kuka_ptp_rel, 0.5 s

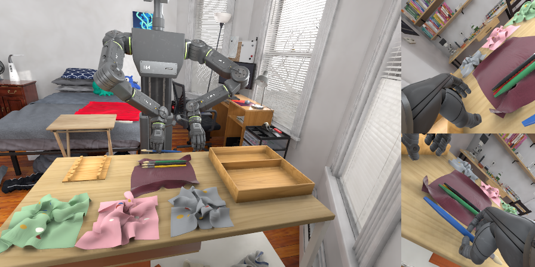R joints 67 5 -134 101 22 -81 139, 360 -5 21, 1 0 -100, 99 -15 1, 3, tips 15 27 90, 15 48 91, 6 38 54, -8 35 48, -18 35 44. L joints 65 44 -121 116 -5 -70 113, 428 153 79, 17 0 -99, -99 0 -17, 44, tips 13 -11 105, 18 -67 105, 3 -68 105, -11 -68 102, -23 -70 91. Torso joints 857. Base. Camera 1273 -71 499, -89 26 -37, 25 96 8

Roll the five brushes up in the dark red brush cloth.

R: PTP_REL {A1 1.54, A2 -0.84, A3 -1.12, A4 0.30, A5 1.26, A6 0.69, A7 1.17}
R: GRIP(0.0)
L: PTP_REL {A1 -0.07, A2 -0.04, A3 -0.01, A4 -0.12, A5 -0.07, A6 0.06, A7 0.06}
L: GRIP(44.1)
